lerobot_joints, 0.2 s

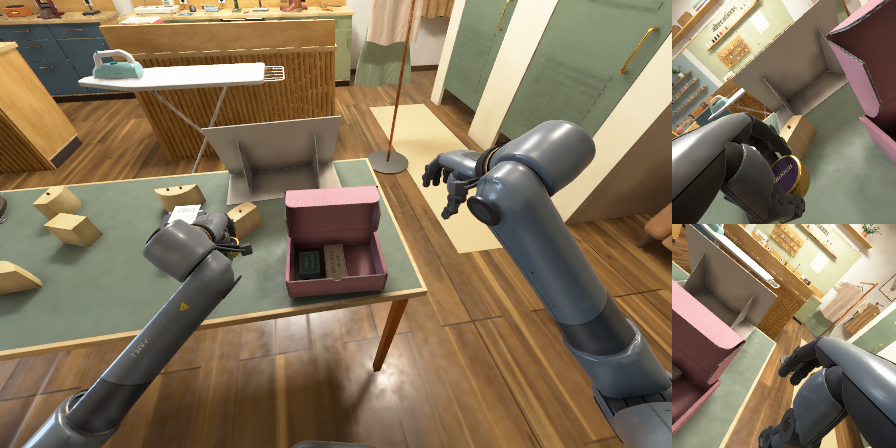R joints 24 40 -14 133 31 -91 32, 550 -182 285, 20 4 -98, 96 21 20, 65, tips 17 6 124, 27 87 125, 6 88 124, -16 88 121. L joints -3 36 -17 133 -2 -81 49, 510 273 150, 20 6 -98, -94 -27 -21, 46, tips 17 -16 123, 26 -78 125, 6 -80 125, -15 -72 121. Torso joints 669. Base. Head 3 46. Camera 131 4 625, 70 3 -72, 5 -100 0
{"right_j1.pos": 23.7, "right_j2.pos": 39.7, "right_j3.pos": -13.5, "right_j4.pos": 133.4, "right_j5.pos": 31.0, "right_j6.pos": -91.2, "right_j7.pos": 32.2, "right_grip.pos": 68, "right_thumb_x.pos": 16.7, "right_thumb_y.pos": 6.1, "right_thumb_z.pos": 123.6, "right_index_x.pos": 27.2, "right_index_y.pos": 87.2, "right_index_z.pos": 124.8, "right_middle_x.pos": 5.6, "right_middle_y.pos": 87.6, "right_middle_z.pos": 124.4, "right_ring_x.pos": -16.3, "right_ring_y.pos": 88.1, "right_ring_z.pos": 120.7, "left_j1.pos": -2.9, "left_j2.pos": 36.3, "left_j3.pos": -17.2, "left_j4.pos": 132.9, "left_j5.pos": -1.8, "left_j6.pos": -80.9, "left_j7.pos": 48.9, "left_grip.pos": 48, "left_thumb_x.pos": 16.6, "left_thumb_y.pos": -16.0, "left_thumb_z.pos": 123.5, "left_index_x.pos": 26.4, "left_index_y.pos": -78.3, "left_index_z.pos": 124.9, "left_middle_x.pos": 5.6, "left_middle_y.pos": -79.5, "left_middle_z.pos": 124.6, "left_ring_x.pos": -14.9, "left_ring_y.pos": -72.4, "left_ring_z.pos": 121.1, "t1.pos": 668.9, "forward.pos": 0.0, "left.pos": 0.0, "turn_left.pos": 0.0, "pan.pos": 2.8, "tilt.pos": 45.7}

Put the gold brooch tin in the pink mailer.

{"right_j1.pos": 23.7, "right_j2.pos": 39.7, "right_j3.pos": -13.5, "right_j4.pos": 133.4, "right_j5.pos": 31.0, "right_j6.pos": -91.1, "right_j7.pos": 32.2, "right_grip.pos": 68, "right_thumb_x.pos": 16.6, "right_thumb_y.pos": 5.8, "right_thumb_z.pos": 123.7, "right_index_x.pos": 27.7, "right_index_y.pos": 86.9, "right_index_z.pos": 124.8, "right_middle_x.pos": 5.6, "right_middle_y.pos": 87.4, "right_middle_z.pos": 124.4, "right_ring_x.pos": -16.5, "right_ring_y.pos": 87.9, "right_ring_z.pos": 120.7, "left_j1.pos": -2.7, "left_j2.pos": 33.5, "left_j3.pos": -26.5, "left_j4.pos": 135.5, "left_j5.pos": -11.5, "left_j6.pos": -83.1, "left_j7.pos": 52.4, "left_grip.pos": 33, "left_thumb_x.pos": 17.8, "left_thumb_y.pos": -27.6, "left_thumb_z.pos": 122.1, "left_index_x.pos": 25.5, "left_index_y.pos": -70.8, "left_index_z.pos": 124.0, "left_middle_x.pos": 5.6, "left_middle_y.pos": -74.6, "left_middle_z.pos": 124.0, "left_ring_x.pos": -15.1, "left_ring_y.pos": -72.9, "left_ring_z.pos": 121.2, "t1.pos": 668.9, "forward.pos": 0.0, "left.pos": 0.0, "turn_left.pos": 0.0, "pan.pos": 2.8, "tilt.pos": 45.7}
